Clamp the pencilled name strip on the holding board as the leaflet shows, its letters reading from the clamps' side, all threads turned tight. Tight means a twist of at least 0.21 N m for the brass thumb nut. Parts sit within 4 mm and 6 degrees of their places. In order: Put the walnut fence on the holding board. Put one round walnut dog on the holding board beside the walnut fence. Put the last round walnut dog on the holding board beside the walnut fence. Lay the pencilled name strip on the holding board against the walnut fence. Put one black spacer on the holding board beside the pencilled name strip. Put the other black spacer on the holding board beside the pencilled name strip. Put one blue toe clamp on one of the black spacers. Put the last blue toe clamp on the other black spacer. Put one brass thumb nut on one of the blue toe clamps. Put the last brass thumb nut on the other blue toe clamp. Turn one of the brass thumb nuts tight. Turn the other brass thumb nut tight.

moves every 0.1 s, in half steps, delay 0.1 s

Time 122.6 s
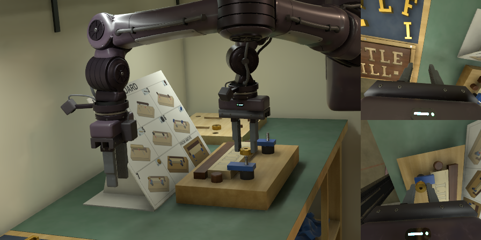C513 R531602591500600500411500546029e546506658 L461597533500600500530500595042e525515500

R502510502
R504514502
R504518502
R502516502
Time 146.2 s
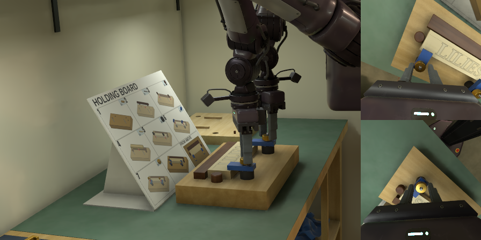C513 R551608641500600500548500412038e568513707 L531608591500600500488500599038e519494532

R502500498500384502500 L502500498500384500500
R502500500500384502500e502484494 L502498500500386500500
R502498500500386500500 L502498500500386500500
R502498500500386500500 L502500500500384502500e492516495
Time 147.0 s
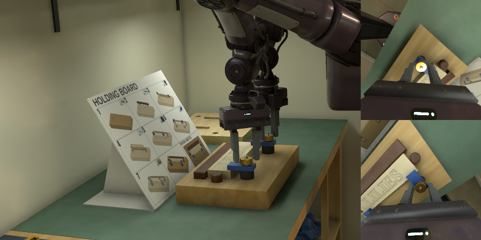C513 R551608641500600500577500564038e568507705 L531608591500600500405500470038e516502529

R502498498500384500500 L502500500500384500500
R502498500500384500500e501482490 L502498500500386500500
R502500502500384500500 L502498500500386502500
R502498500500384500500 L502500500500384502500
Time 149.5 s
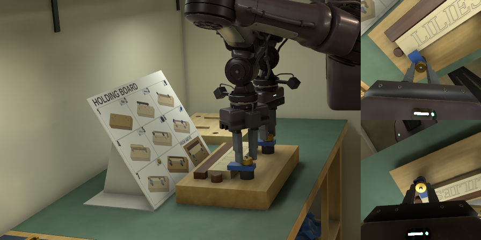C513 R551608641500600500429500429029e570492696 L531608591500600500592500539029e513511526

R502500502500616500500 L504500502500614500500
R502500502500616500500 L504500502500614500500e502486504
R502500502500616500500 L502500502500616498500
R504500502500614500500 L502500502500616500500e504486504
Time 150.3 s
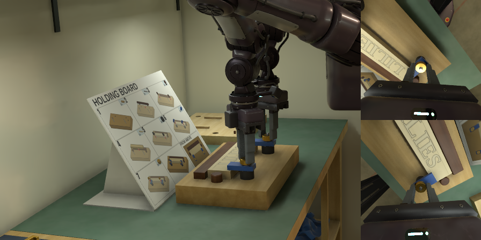C513 R551608641499600500444500583029e569500701 L531608591500600500521500402029e515505528

R504500500500616500500 L502500502500614500500
R504500500498616500500 L502500502502614500500
R504500500498614500500e499516508 L502500504502616500500e507484508
R504500500500614500500 L502500504500616500500
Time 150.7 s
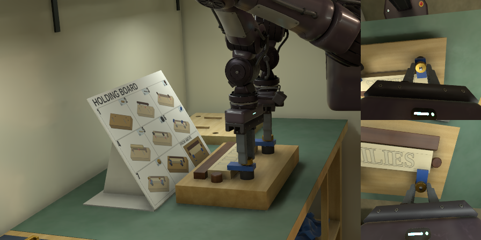C513 R551608641499600500529500596029e569504703 L531608591500600500438500422029e516501529

R504500500500616500500 L502500504500616500500
R504500500498616500500e501516508 L502500504502616500500e507484508
R504500500498616500500 L502500504502616500500
R504500500498616500500 L502500504502616500500
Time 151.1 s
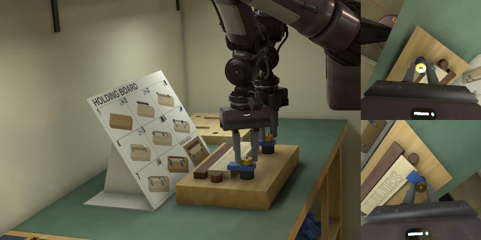C513 R551609641500600500592500539029e568507705 L531608591500600500400500498029e518497531

R504500500498614500500e500516506 L502500504500614500500e496508498
R504500500500616500500 L504500504500614500500
R502500500500616500500 L504500504502616498500
R502500500498614500500e500514506 L504500504502616498500
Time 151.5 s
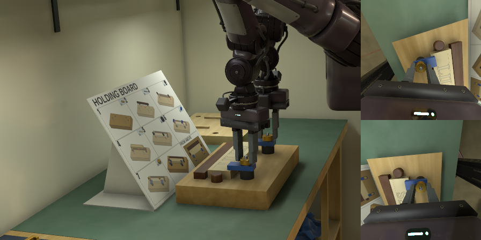C513 R551609641500600500588500453029e568510706 L531608591500600500435500576029e518496532

R502500500498616500500 L504500504500616500500
R502500500500608500510 L504500504500608500510e509482515
R502500500500566500509 L504498504500566500509
R502500500500524500500 L504498502500524500500
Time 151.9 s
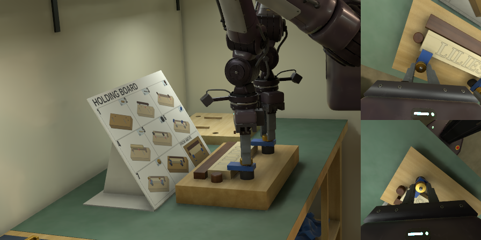C513 R551609641500600500528500404029e568513707 L530609591500600500510500600029e520493533

hold
hold
L502500500
R502498500500490500500 L502500500500490500500
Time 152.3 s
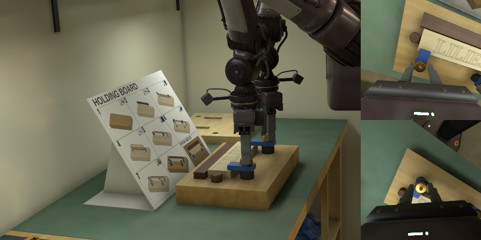C513 R551609641500600500523500403038e567514707 L531608591500600500515500599038e520492534

R502498500500450500500e502492500 L502500500500450500500
R502500500500408500500 L502498500500408500500
R502500498500388500500e500488496 L502498500500388500500
R502498498500386500500 L502500498500386500500
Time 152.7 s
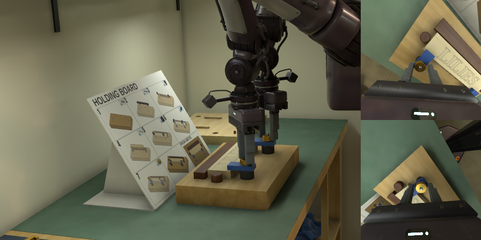C513 R551609641500600500565500424038e568513707 L531608591500600500468500595038e519494533

R502498500500384500500e504482496 L500500498500384500500e491516491
R502500500500384500500 L502500500500384502500
R504500500500386500500 L502498500500386502500
R502498500500386500500e502484494 L504498500500386500500
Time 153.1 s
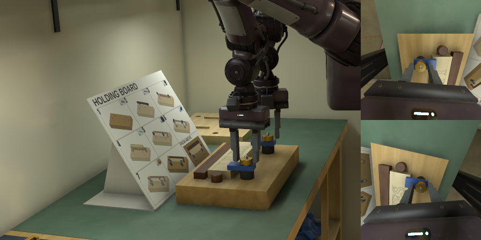C513 R551609641500600500600500502038e568509706 L531609591500600500406500535038e517498531

R502498500500384500500 L502498500500384500500e494514494
R502498500500384502500 L502500498500384500500
R502500498500384500500 L502500500500384502500
R502500498500386500500e501484492 L502500500500386502500e494516496
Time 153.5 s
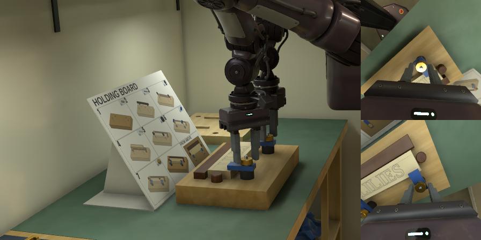C513 R551609641500600500562500579038e568506704 L531608591500600500413500450038e516502529

R502498500500386500500 L502498500500386500500
R502498500500384500500 L504500498500384500500e496514494
R502498500500384500500 L502500500500384500500
R502500500500386500500e501482492 L502498500500386500500
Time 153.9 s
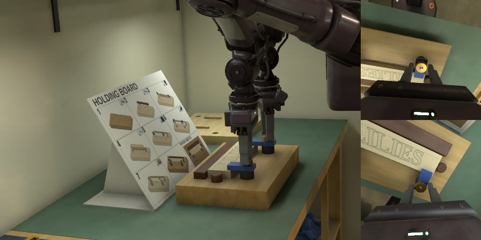C513 R551609641500600500479500598038e569502702 L531609591500600500483500401038e515505528

R502500500500386500500 L502498500500386500500
R502498500500384500500 L502500500500384500500e496512498
R502498500500384500500 L502500500500384500500
R502500500500384500500e501484490 L502498500500384502500
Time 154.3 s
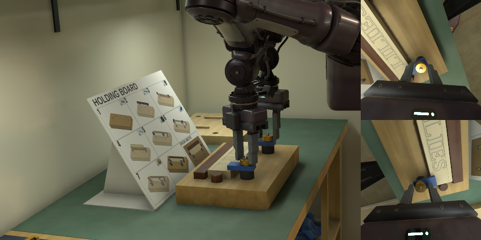C513 R551609641500600500411500546038e569499700 L531609591500600500566500424038e514509526

R504500500500386500500 L502498500500386500500
R502498500500386500500e503480488 L502500500500386500500e496512500
R502498498500384500500 L502500500500384500500
R502498500500384500462 L504500500500384500462
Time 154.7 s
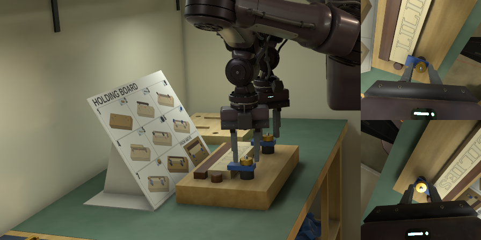C513 R551609641500600500408500461038e569495698 L531609591500600500600500502038e513512525

R502500500500386500500e503482486 L502498500500386500500e498512498
R502500500500394500500 L502498500500394500500
R502498500500434500500 L502498500500434500500
R502498500500476500500 L504500502500476498500
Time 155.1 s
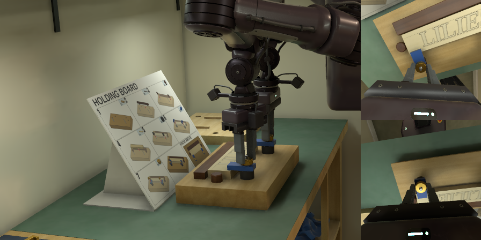C513 R551609641500600500464500407030e570491695 L531608591499600500568501574029e512514525

hold
hold
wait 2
R502498500500550500500 L504500502502550500500
R502498500500598500500 L504500502502598500500e504486504
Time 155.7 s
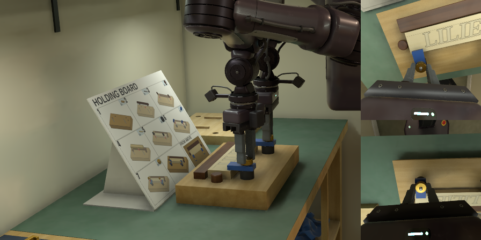C513 R551609641500600500469500405029e570490694 L531608591500600500564500577028e512515525

R502498500500614500500e497516512 L504500502500614500500
R502498500500616500500 L504500502500616500500
R502498500500616500500 L504500502500616500500
R502498502500614500500e499516512 L504500502500616500500e502488504
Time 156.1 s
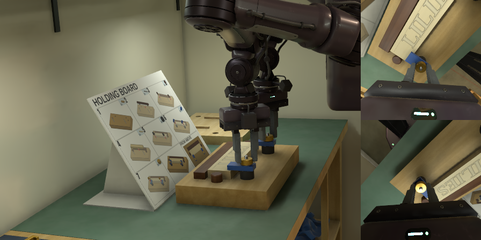C513 R551609641500600500410500457029e569494697 L531608591500600500600500507028e513512526

R504498502500614500500 L502500502500616500500
R504498502500616500500 L502500502500616500500e502486506
R504498500500616500500 L502500502500614500500
R504498500500616500500e499516510 L502500502500614500500
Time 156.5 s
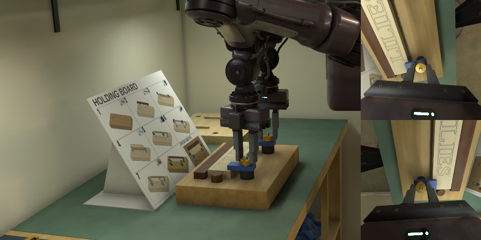C513 R551609641500600500409500542029e569498700 L531609591500600500569500427028e514509526

R504498500500614500500 L502500502500616500500e504484506
R504498500500614500500 L502500502500616500500
R504498500500616500500 L502500502500616500500
R504498500500616500500e499516508 L502500502500616500500e505484508
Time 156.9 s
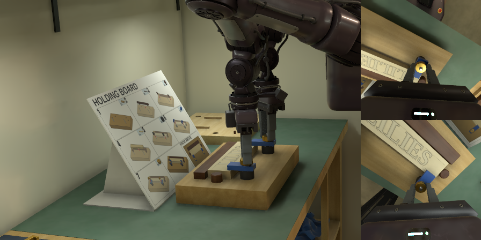C513 R551609641500600500474500597029e568502702 L531609591500600500488500401028e515506527

R504498500500616500500 L502500504500614500500
R504498500500616500500e499514508 L502500504500614500500
R504498500500614500500 L502500504502616500500
R504498500500614500500 L502500504502616500500e507482508
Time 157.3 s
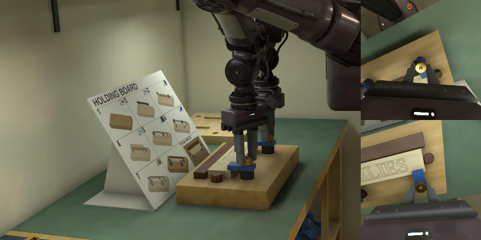C513 R551609641500600500558500581029e568506704 L531609591500600499416500445028e516503529

R504498500500616500500 L502500504502616500500
R504498500498616500500e503514508 L502500504502616500500
R502498500498616500500 L502500504500616500500
R502498500500616500500 L504500504500616500500e507482512
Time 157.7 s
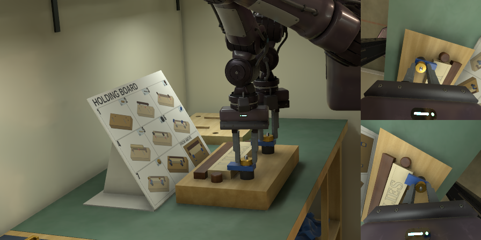C513 R551609641500600500600500507029e568509705 L531609591500600500405500530028e517499530

R502498500500616500500 L504500504502614500500
R502498500500616500500e498514504 L504500504500614498500
R502498500500616500500 L504500504500616498500
R502498500500606500510e500510504 L504500504500608500510e507480512
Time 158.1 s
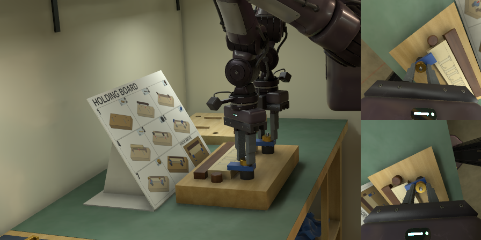C513 R551609641500600500569500427029e568513707 L530609591500600500462500593028e519495532

R502498500500566502509 L504500504502566500500
L504500502500522498500
R504500500500504500500 L504500502500504498500
hold
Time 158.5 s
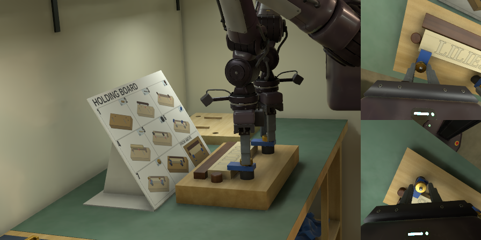C513 R551609641499600500524500403039e567514707 L530609591500600500513501599028e520492534

hold
R502498500500490500500 L502498500500490500500
R502498500500450500500 L502498500500450500500
R502498500500408500500e502488498 L502498500500408502500
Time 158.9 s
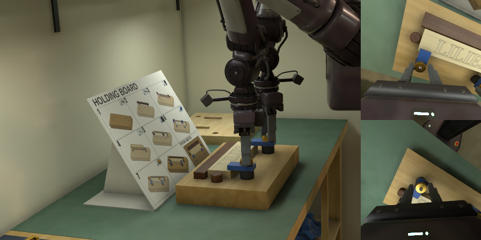C513 R551609641500600500526500403039e568514707 L531609591500600500511500599038e520493534

R502500500500388500500 L502500498500388502500
R502500498500386500500e500484494 L502500498502386500500e493520488
R502498498500384500500 L502500500500384500500
R502498500500384500500 L502498500500384500500
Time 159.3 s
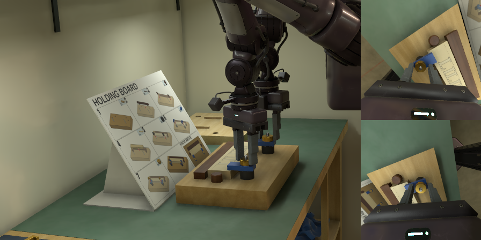C513 R551609641500600500586500449038e568511706 L531609591500600500438500578038e518496532

R502500500500386500500e502486494 L502498500500386500500e493516492
R502500500500386500500 L502500500500386500500
R502498500500384502500 L502498500500384502500
R502498500500384502500e501482492 L502498498500384502500e494516494
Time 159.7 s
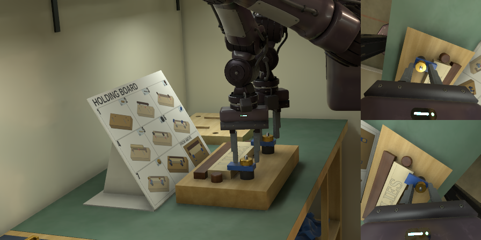C513 R551609641500600500594500534038e568508705 L531609591500600500400500502038e517500530

R502498500500384500500 L502500500500386500500
R502498498500384500500 L504500500500386500500
R502500498500386500500e499484492 L502498500500384500500e494514496
R502500500500386500500 L502500498500384500500
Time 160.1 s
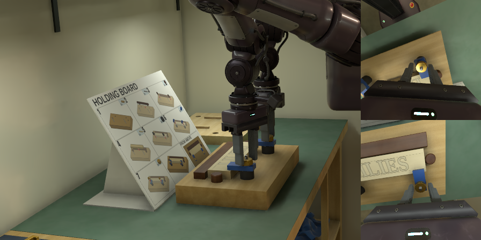C513 R551609641500600500533500595038e568505704 L531609591500600500435500424038e515504528

R502498500500384500500 L502500500500384500500
R502498500500384500500e503482490 L502498500500384500500e496514498
R502500500500384500500 L502498500500386502500
R502500500500386502500 L504498500500386500500
